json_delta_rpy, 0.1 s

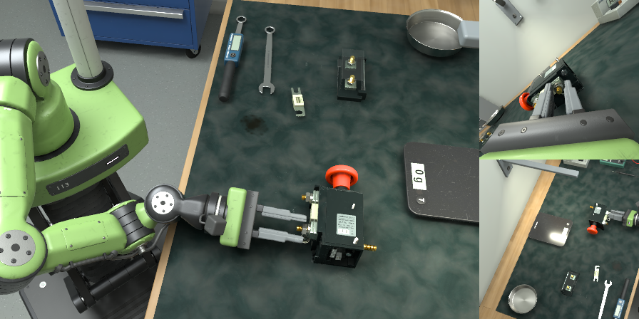R 488 258 955, 71 70 -8, 57 -65 -50, 24. Camera 739 -54 1672, -47 36 -80, 60 80 0

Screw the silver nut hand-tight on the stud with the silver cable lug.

{"arm": {"position": {"x": 0.1, "y": -0.3, "z": 1.2}, "rotation": {"roll": -5.8, "pitch": -5.1, "yaw": 1.2}, "grip": 0.34}}
